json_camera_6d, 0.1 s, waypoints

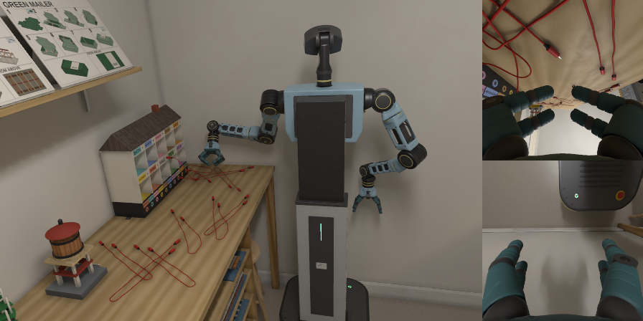R 658 253 2018, 8 93 36, -96 -2 28, 112, tips 19 -66 131, 19 66 131, -19 66 131, -19 -66 131. L -157 31 2017, -5 94 -35, 98 -2 -18, 20, tips 19 18 109, 19 -18 110, -19 -19 109, -19 19 109. Base. Camera 1681, -8 -93 -36
{"right": {"position": [0.658, 0.253, 2.018], "rotation": [-0.268, 0.370, -0.889, -0.960, -0.022, 0.280], "gripper": 0.112, "thumb": [0.019, -0.066, 0.131], "index": [0.019, 0.066, 0.131], "middle": [-0.019, 0.066, 0.131], "ring": [-0.019, -0.066, 0.131]}, "left": {"position": [-0.157, 0.031, 2.017], "rotation": [0.175, 0.354, 0.919, 0.983, -0.017, -0.181], "gripper": 0.020, "thumb": [0.019, 0.018, 0.109], "index": [0.019, -0.018, 0.110], "middle": [-0.019, -0.019, 0.109], "ring": [-0.019, 0.019, 0.109]}, "base": [0.000, 0.000, 0.000]}

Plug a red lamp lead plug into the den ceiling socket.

{"right": {"position": [0.658, 0.253, 2.018], "rotation": [-0.268, 0.370, -0.889, -0.960, -0.021, 0.280], "gripper": 0.112, "thumb": [0.019, -0.066, 0.131], "index": [0.019, 0.066, 0.131], "middle": [-0.019, 0.066, 0.131], "ring": [-0.019, -0.066, 0.131]}, "left": {"position": [-0.174, 0.057, 2.025], "rotation": [0.025, 0.415, 0.909, 0.996, -0.092, 0.014], "gripper": 0.021, "thumb": [0.019, 0.018, 0.109], "index": [0.019, -0.018, 0.109], "middle": [-0.019, -0.019, 0.109], "ring": [-0.019, 0.018, 0.109]}, "base": [-0.001, 0.000, 0.000]}
